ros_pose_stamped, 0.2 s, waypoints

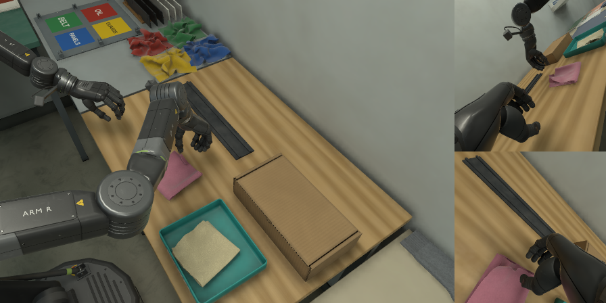R 568 -24 87, -29 -3 -96, 95 12 -29, 33, tips 15 23 124, 21 71 125, 4 71 125, -12 71 121, -27 73 109. L 430 204 97, 32 -26 -91, -70 58 -41, 28, tips 15 -25 124, 21 -68 126, 4 -69 125, -13 -69 122, -28 -71 109. Base. Camera 298 -649 841, 36 55 -76, 84 -54 0
right_pose: {position: {x: 0.5678, y: -0.0235, z: 0.0870}, orientation: {x: -0.655, y: -0.741, z: 0.108, w: 0.098}}
right_gripper: {position: 0.0328}
right_thumb: {thumb_x: 0.0146, thumb_y: 0.0229, thumb_z: 0.1242}
right_index: {index_x: 0.0210, index_y: 0.0707, index_z: 0.1253}
right_middle: {middle_x: 0.0043, middle_y: 0.0707, middle_z: 0.1253}
right_ring: {ring_x: -0.0124, ring_y: 0.0715, ring_z: 0.1215}
right_little: {little_x: -0.0274, little_y: 0.0735, little_z: 0.1095}
left_pose: {position: {x: 0.4297, y: 0.2043, z: 0.0966}, orientation: {x: -0.414, y: 0.886, z: -0.191, w: 0.089}}
left_gripper: {position: 0.0285}
left_thumb: {thumb_x: 0.0149, thumb_y: -0.0250, thumb_z: 0.1244}
left_index: {index_x: 0.0212, index_y: -0.0682, index_z: 0.1255}
left_middle: {middle_x: 0.0042, middle_y: -0.0687, middle_z: 0.1253}
left_ring: {ring_x: -0.0127, ring_y: -0.0688, ring_z: 0.1219}
left_little: {little_x: -0.0275, little_y: -0.0711, little_z: 0.1091}
base: {forward: 0.0000, left: 0.0000, turn_left: 0.000}

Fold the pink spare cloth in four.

right_pose: {position: {x: 0.5684, y: -0.0231, z: 0.0939}, orientation: {x: -0.657, y: -0.743, z: 0.092, w: 0.085}}
right_gripper: {position: 0.0330}
right_thumb: {thumb_x: 0.0148, thumb_y: 0.0226, thumb_z: 0.1242}
right_index: {index_x: 0.0209, index_y: 0.0708, index_z: 0.1252}
right_middle: {middle_x: 0.0043, middle_y: 0.0712, middle_z: 0.1253}
right_ring: {ring_x: -0.0124, ring_y: 0.0712, ring_z: 0.1214}
right_little: {little_x: -0.0275, little_y: 0.0737, little_z: 0.1094}
left_pose: {position: {x: 0.4293, y: 0.2044, z: 0.0967}, orientation: {x: -0.418, y: 0.884, z: -0.188, w: 0.093}}
left_gripper: {position: 0.0291}
left_thumb: {thumb_x: 0.0146, thumb_y: -0.0243, thumb_z: 0.1244}
left_ring: {ring_x: -0.0127, ring_y: -0.0693, ring_z: 0.1219}
left_little: {little_x: -0.0277, little_y: -0.0716, little_z: 0.1091}
